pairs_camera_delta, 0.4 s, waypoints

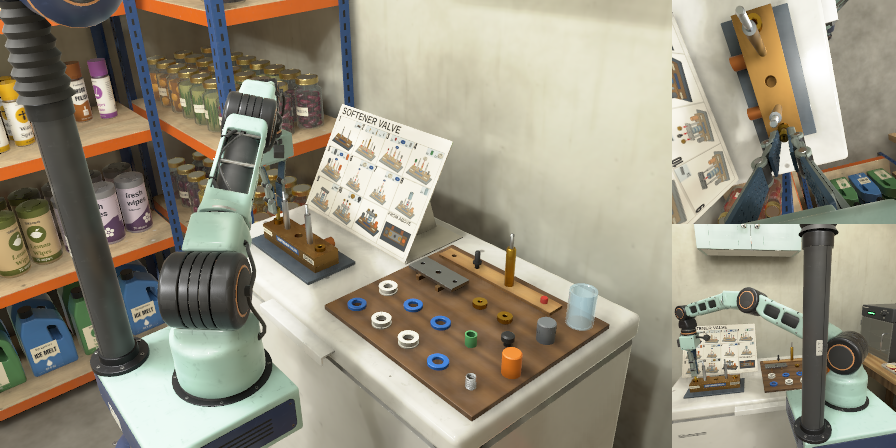R -147 -50 1580, 6 89 46, -81 32 -50, 14. Base. Camera 784, -7 -88 -46

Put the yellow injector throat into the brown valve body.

position x=+1 y=+16 z=+8 rotation rx=+0.1 ry=+0.0 rz=+0.0 grip=-13 | base forward=+0 left=+0 turn_left=+0.0
